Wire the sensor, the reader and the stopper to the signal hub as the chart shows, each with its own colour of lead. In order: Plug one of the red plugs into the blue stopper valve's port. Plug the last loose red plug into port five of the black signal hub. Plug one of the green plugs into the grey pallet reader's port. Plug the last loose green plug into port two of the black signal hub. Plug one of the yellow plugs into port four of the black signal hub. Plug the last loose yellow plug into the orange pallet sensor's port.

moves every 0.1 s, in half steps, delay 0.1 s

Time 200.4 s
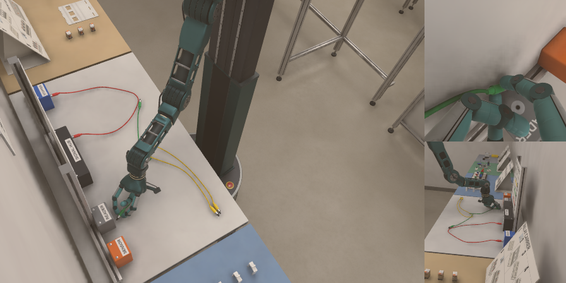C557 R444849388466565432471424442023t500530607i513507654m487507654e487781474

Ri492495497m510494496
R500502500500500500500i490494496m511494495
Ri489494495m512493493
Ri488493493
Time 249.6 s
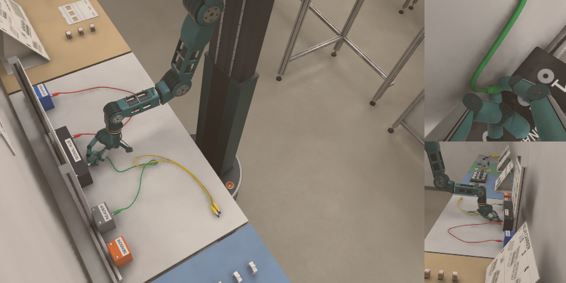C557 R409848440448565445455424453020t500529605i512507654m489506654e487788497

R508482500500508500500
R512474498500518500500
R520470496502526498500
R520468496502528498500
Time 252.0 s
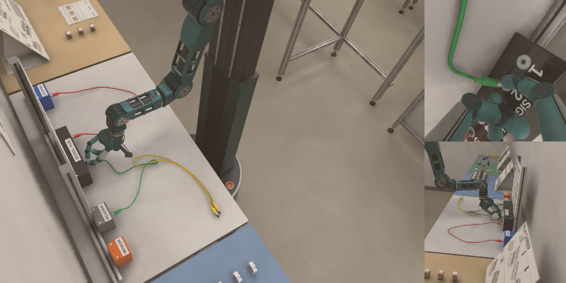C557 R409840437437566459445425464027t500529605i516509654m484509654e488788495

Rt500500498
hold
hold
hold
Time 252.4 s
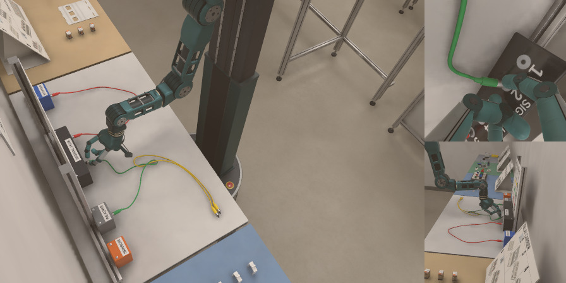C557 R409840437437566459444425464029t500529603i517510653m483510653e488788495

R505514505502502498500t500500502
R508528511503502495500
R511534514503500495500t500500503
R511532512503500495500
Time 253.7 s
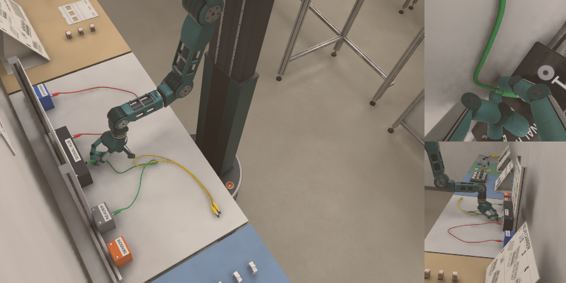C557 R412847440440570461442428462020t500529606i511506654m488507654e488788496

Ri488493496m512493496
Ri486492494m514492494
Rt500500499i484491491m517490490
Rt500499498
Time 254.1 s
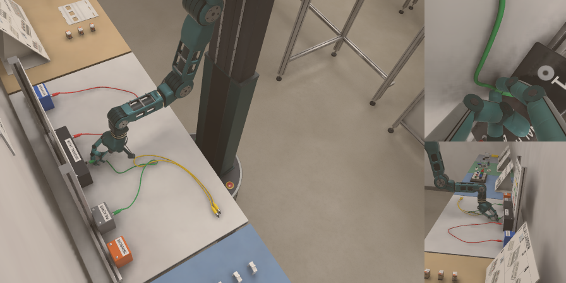C557 R412847440440570461442428462018t500530606i509505655m490506655e488788496

Ri487493492m516491490
hold
hold
R502486500
R506474497
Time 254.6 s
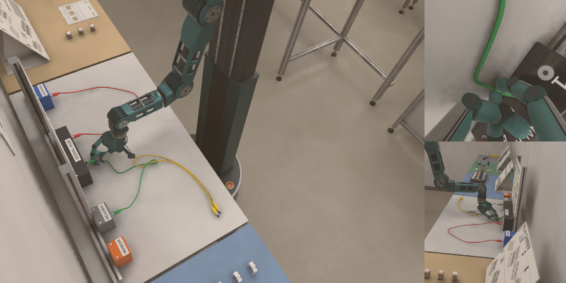C557 R412847440440570461442428462017t500529605i509505654m490506655e488788496

R505466495
R503466495
R499476494
R495490495
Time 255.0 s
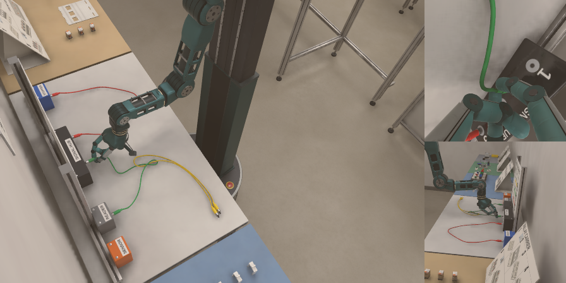C557 R414841440440570462441429462017t500529605i509505654m490506655e489788496

R490498492
R484498489i498499498m504498497
R481498485i497498496m506497495
R479496486t500500501m507496495
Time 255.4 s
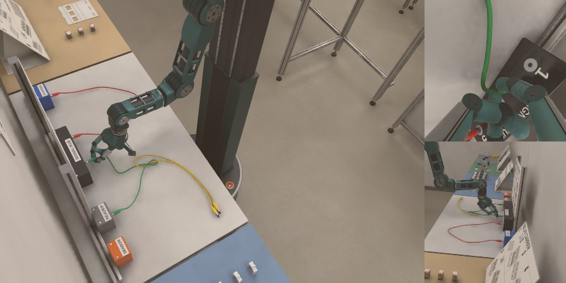C557 R413841439440570462441429462017t500529604i509505653m490506654e488788495

R479496486i495497495m510494493
Rt500501502i493496496m512493493
R491498494i491495497m514492493
R498498498
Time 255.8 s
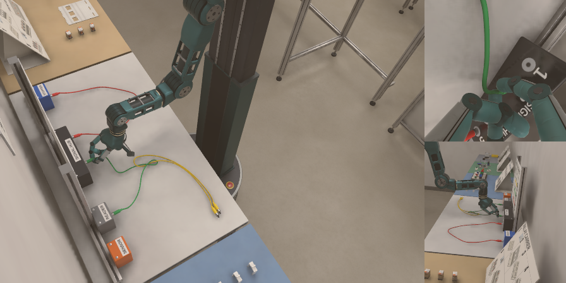C557 R412841439440570462441429462018t500530607i510506652m491505652e488787495

R502498502
R507498505
hold
Rt500499499i496498499m503499499
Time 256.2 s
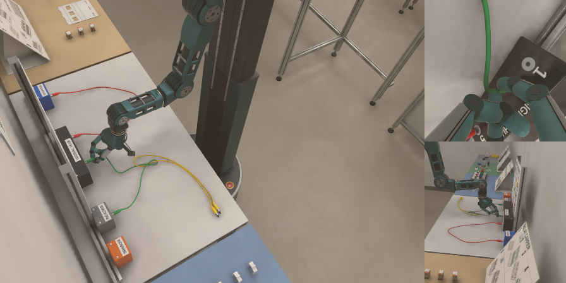C557 R412840439439570461442428462018t500530607i510506654m491505653e489788496

Ri493496497m504498498
Ri490494495m505497497
R502500502i502501498m496502499
Rt500500501i508505499m492505499
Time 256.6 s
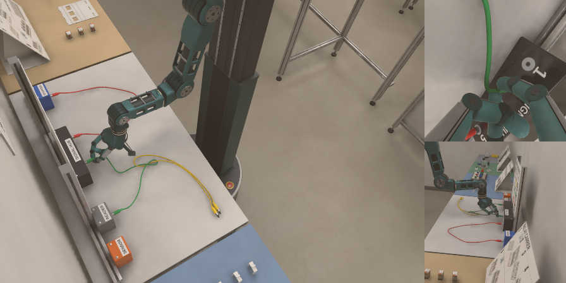C557 R413840439439570461442428462018t500529606i510506654m490506654e489788496

Rm492505499
Ri510506500m491505500
Rt500500498i505503500m496502500
Ri501501500m499500500
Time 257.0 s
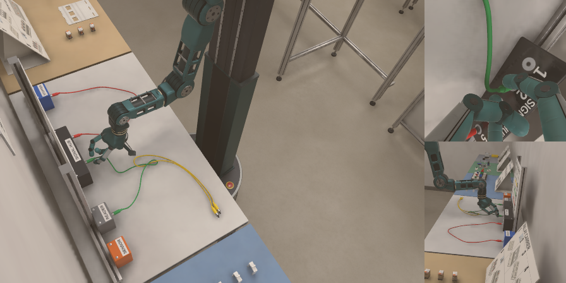C557 R413840439439570461442428462032t500529607i519511653m481511653e489788496

hold
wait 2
Rt500500501
hold
Rt500500502
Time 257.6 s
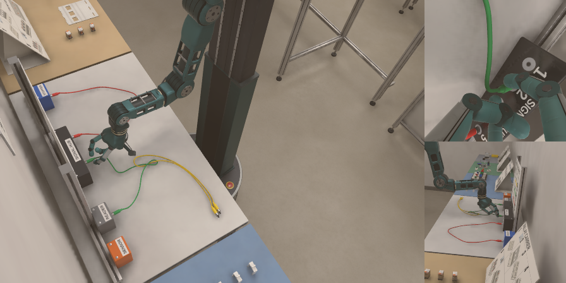C557 R413840439440570461441428462032t500529605i519511653m481511653e489788496

hold
R502496502
R509478506
R522462508500496500500
R548462497498486500500
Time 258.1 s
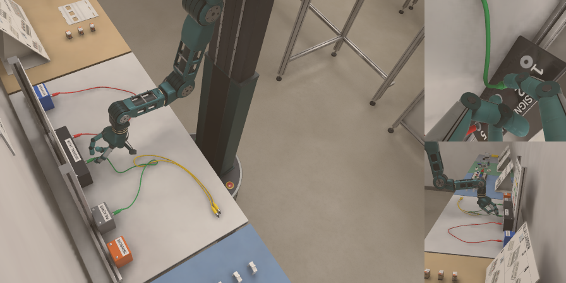C557 R415836440440570461442428462032t500529607i519511653m481511653e491788497

R575474485498476500500
R591488476498470500500
R598498469498466500500
R599502464498464500500
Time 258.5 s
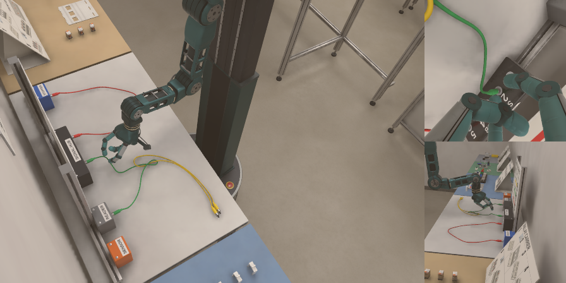C557 R430833436447569451449428453032t500529607i519511653m481511653e497790501

R599502464498462500500
R599502466498462500500
R599502466498462500500
R597502467498464500500
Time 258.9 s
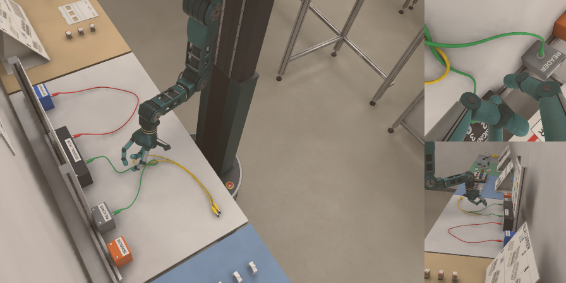C557 R454833428464568436466427441032t500529607i519511653m481511653e505790509

R597502467498464498500
R599502464498462498500
R599502464498462500500
R599502464498462500500
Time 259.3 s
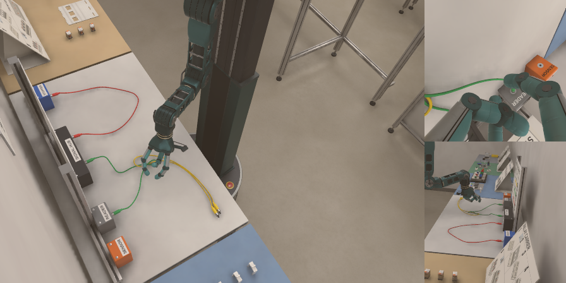C557 R472833421479567429480426436032t500529607i519511653m481511653e506790511

R599502464498462498500
R597502465498464498500
R597502465498464498500
R599502464498462500500
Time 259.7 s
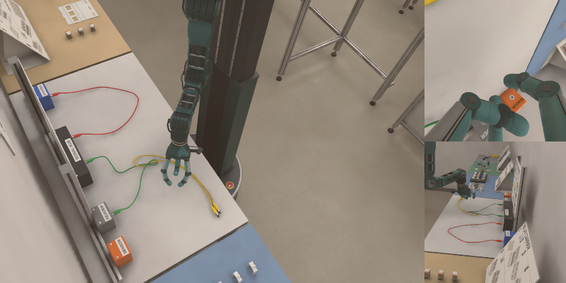C557 R494834414498566425497425434032t500529607i519511653m481511653e505790510

R599502464498462500500
R599502464498462498500
R597502465498462498500
R597504465498464500500
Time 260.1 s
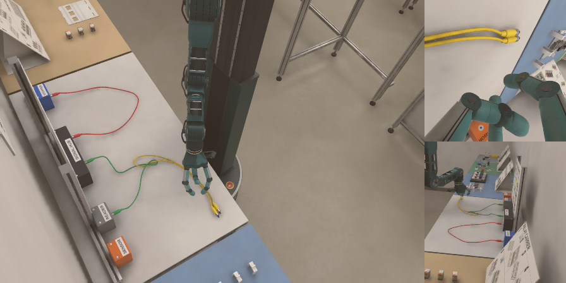C557 R515834406518565426515424437032t500529607i519511653m481511653e505790504

R588510469498468500500
R559528478500478498500
R527544491500488498500
R504534499
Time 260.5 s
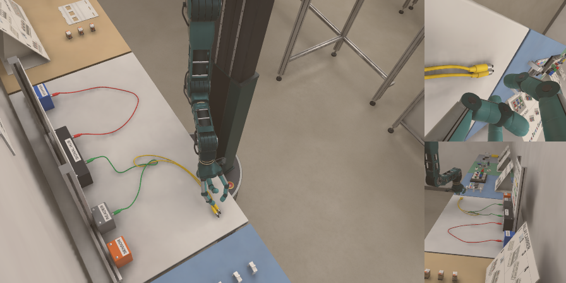C557 R531840400532564431527424441032t500529607i519511653m481511653e507789495

hold
hold
hold
R500500500
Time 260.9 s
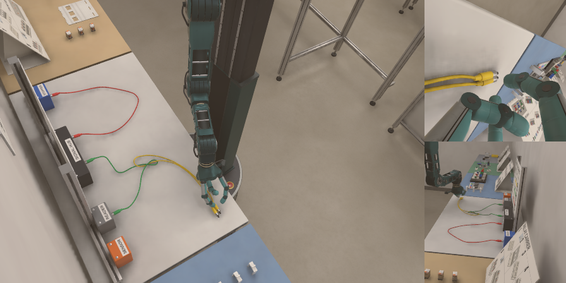C557 R531841400533564431527423442032t500529607i519511653m481511653e507789495

hold
hold
R508512500502486502500
R514526499502474502500
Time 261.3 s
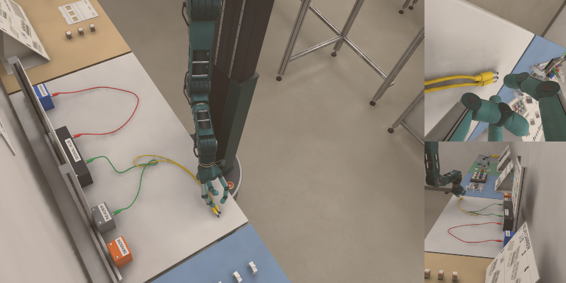C557 R531842400533564431528423442032t500529607i519511653m481511653e507789495

R510528498502478500500
R504524501500490500500
R505518503
R507514507500496500500
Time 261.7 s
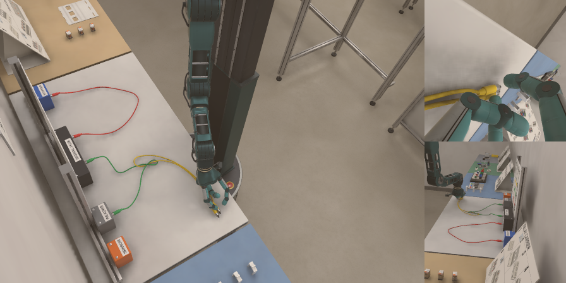C557 R533847400541565436535424445032t500529607i519511653m481511653e507789493

R512508508500494500500
R514506509502494500500
R511506506502494502500m503498499
Rm506497498
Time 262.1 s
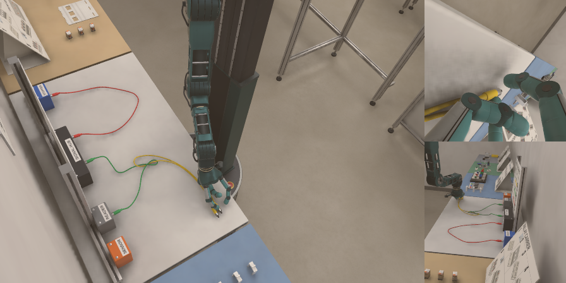C557 R535848402543565437537424447034t500529607i519511653m479512653e507789493

R500506500502498500500m508495497
R496508499m510494497
Rm510494497
Rm510494497
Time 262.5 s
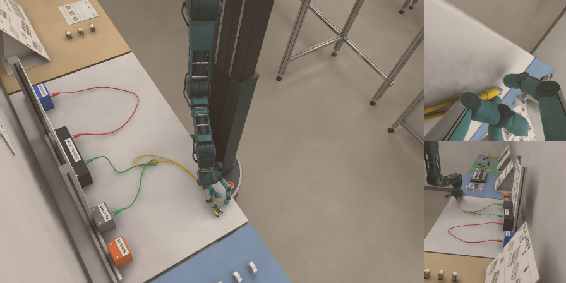C557 R535848401544564437538423448032t500529607i519511653m481511652e507789493

hold
Rm508496497
Rm506496498
R499502504m505497498
R496498503504498501500m504498498
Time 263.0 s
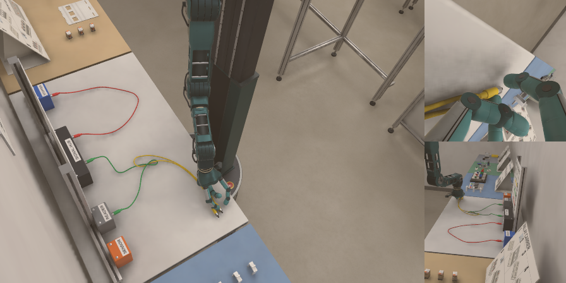C557 R535848401544564438538424448031t500529607i519511653m483510652e507789493

R496500499m502499498
R493504497m499501499
R496508499m495503501
R503510504m493504502
